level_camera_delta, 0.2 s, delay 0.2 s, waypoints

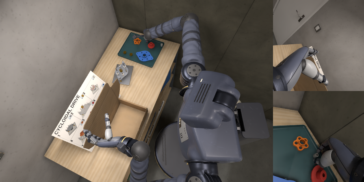R -47 1167 941, -1 100 5, -9 -5 99, 10, tips 16 29 125, 16 64 126, 6 43 74, -10 40 66, -22 39 59. L -254 749 180, -51 5 86, 82 -27 51, 96, tips 15 12 123, 21 -106 124, 4 -106 125, -13 -107 122, -28 -104 102. Base. Camera 1198, -10 91 40, 99 11 0

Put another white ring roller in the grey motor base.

R500505500500499500499t500500500i500500500m500500500r500500500l500500500 L500500500500499499500 B500500500
